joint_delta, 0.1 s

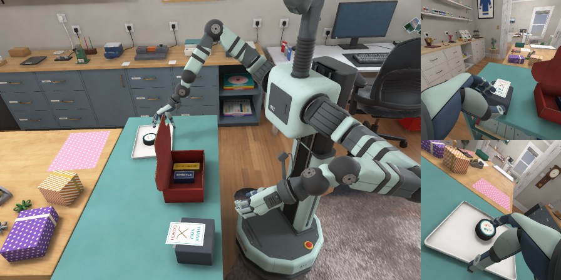R joints 140 26 5 110 15 12 8, 557 -297 103, 12 23 -97, 89 -46 1, 81, tips 12 -10 103, 20 89 104, 5 90 105, -8 34 56. L joints 125 104 73 127 50 -1 -25, 443 329 210, 28 -69 -67, -93 -37 0, 32, tips 12 -17 105, 18 -61 105, 3 -62 105, -10 -62 102. Torso joints 721. Base. Camera 679 749 788, -26 -75 -60, -94 35 -4

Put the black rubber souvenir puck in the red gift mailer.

R454507515446516515575500t500500500i500500500m500500500r500500500 Lt500500500i500500501m500500500r500500500 B500500500
